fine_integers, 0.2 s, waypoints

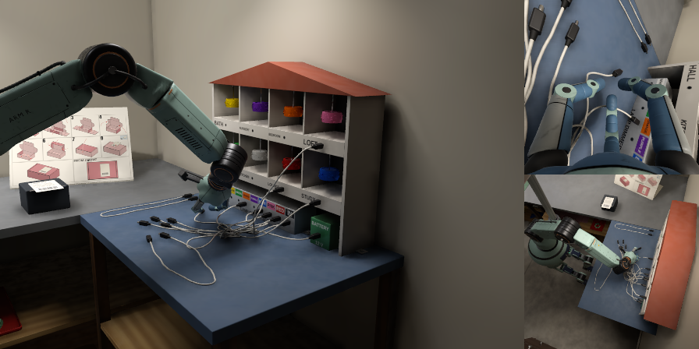R 601 123 51, 16 75 -64, 91 14 39, 22, tips 0 -19 147, 16 10 146, -16 10 146. Base. Camera -17 -975 454, 58 78 -24, 80 -59 1
60075,12293,5113,-15020,-20906,-10945,2232,0,-1935,14672,1644,998,14628,-1622,969,14620,0,0,0

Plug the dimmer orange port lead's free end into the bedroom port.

60492,12718,5114,-16889,-20070,-11564,2258,0,-1968,14630,1629,998,14631,-1608,972,14624,-2,-3,-1
